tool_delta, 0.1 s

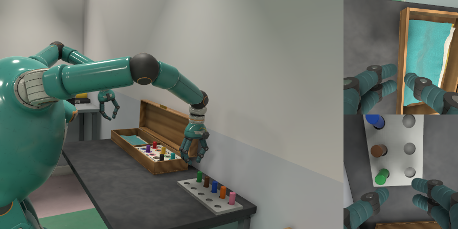R 108 399 1151, 0 100 1, -88 0 -48, 29, tips 0 -24 146, 12 22 147, -12 22 147. L -299 350 1616, 22 97 12, 85 -25 46, 8, tips 0 13 145, 12 -13 147, -12 -12 147. Base. Camera 508, 1 19 98, 100 -6 0

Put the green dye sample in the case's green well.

R500497501500500500499t500500500i500500500m500500500 L500500500500500500501t500500500i500500500m500500500 B500500500
